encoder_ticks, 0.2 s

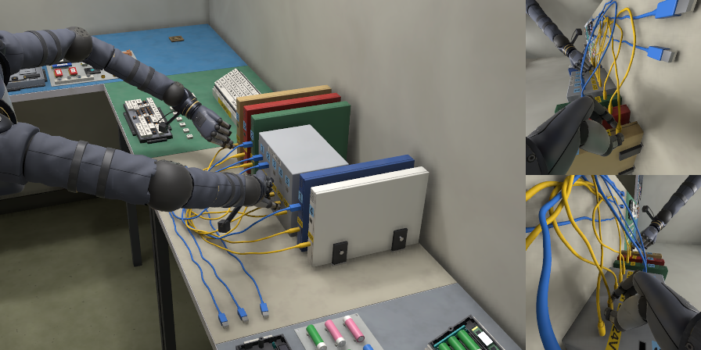R joints 76 23 -111 65 -11 9 32, 701 -40 64, 76 13 -64, -16 99 0, 4, tips 16 34 123, 16 61 126, 6 45 63, -10 43 56, -22 42 51. L joints 76 46 -114 59 9 33 5, 697 301 68, 80 -8 -60, 10 99 0, 5, tips 18 -33 124, 15 -60 126, 7 -45 63, -10 -43 56, -22 -41 51. Torso joints 783. Base. Camera 168 -1375 983, 30 81 -50, 94 -35 1
2917,2314,782,2784,1928,2149,2410,4,16,34,123,16,61,126,6,45,63,-10,43,56,-22,42,51,2916,2575,750,2716,2147,2418,2108,5,18,-33,124,15,-60,126,7,-45,63,-10,-43,56,-22,-41,51,783,0,0,2048

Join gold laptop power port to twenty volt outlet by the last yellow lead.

2955,2336,753,2850,1935,2117,2430,14,15,28,125,15,67,126,6,44,69,-10,40,62,-21,40,55,2936,2603,742,2767,2138,2398,2116,11,16,-28,124,15,-65,126,7,-44,69,-10,-41,62,-21,-39,56,783,0,0,2048
